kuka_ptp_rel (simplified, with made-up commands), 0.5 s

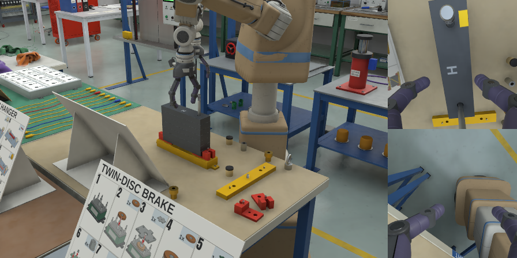R joints 106 54 -126 123 -66 -4 -25, 303 -348 946, 0 0 -100, -100 0 0, 64, tips 0 -19 146, 0 62 147. L joints 120 27 -126 130 -57 6 -129, 303 213 1013, 2 -1 -100, -72 -69 -1, 60, tips 0 38 146, 0 -38 146. Torso joints 587. Base. Camera 181 1570 1510, 6 -91 -40, -100 -6 -1

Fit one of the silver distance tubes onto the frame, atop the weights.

R: PTP_REL {A1 0.01, A2 0.05, A3 -0.01, A4 0.03, A5 0.00, A6 -0.02, A7 -0.03}
L: PTP_REL {A1 0.11, A2 23.15, A3 -2.06, A4 -2.78, A5 -10.29, A6 -0.51, A7 -2.02}
L: GRIP(59.9)
